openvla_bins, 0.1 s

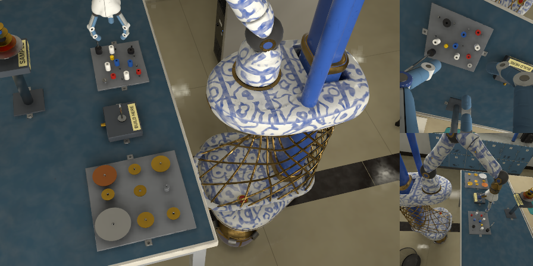R -284 -325 1473, -3 58 82, 9 81 -57, 77, tips 0 -53 147, 38 22 147, -38 22 147. Base. Camera 2028, 3 -58 -82

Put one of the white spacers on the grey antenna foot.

122 135 143 128 130 130 103 128 130 128 126 127 128 130 127 128 128 128 128
